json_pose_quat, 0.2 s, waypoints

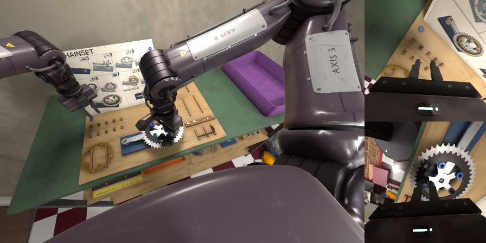R 375 -53 953, 0 -1 -100, 86 52 -1, 16. L 580 246 953, -1 0 -100, 58 -81 0, 26. Base. Camera 124 -21 1388, 53 -19 -83, -33 -94 0
{"right": {"position": [0.375, -0.053, 0.953], "rotation": [0.003, 0.492, 0.871, -0.005], "gripper": 0.016}, "left": {"position": [0.580, 0.246, 0.953], "rotation": [0.000, 0.952, 0.305, -0.005], "gripper": 0.026}, "base": [0.000, 0.000, 0.000]}

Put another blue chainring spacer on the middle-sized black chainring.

{"right": {"position": [0.375, -0.046, 0.952], "rotation": [0.002, 0.487, 0.874, -0.002], "gripper": 0.000}, "left": {"position": [0.615, 0.288, 0.929], "rotation": [0.003, 0.944, 0.329, -0.002]}}
